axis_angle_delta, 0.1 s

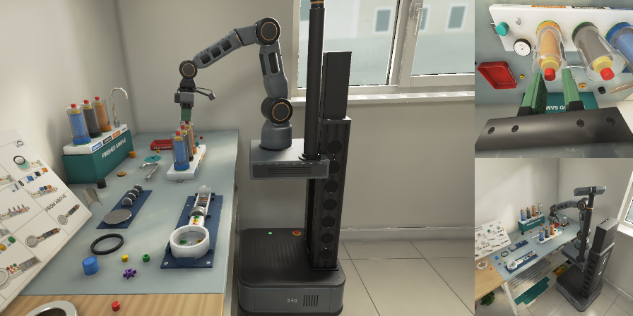R 437 103 188, 14 5 -99, -23 97 2, 25. Base. Camera 166 1244 427, 5 -94 -35, -100 -4 -4

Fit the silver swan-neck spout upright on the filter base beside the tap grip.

position: 1.6 2.4 1.5; rotation: 0.50 0.11 -0.86 11.2; gripper: 2.4
base: 0.0 0.0 0.0
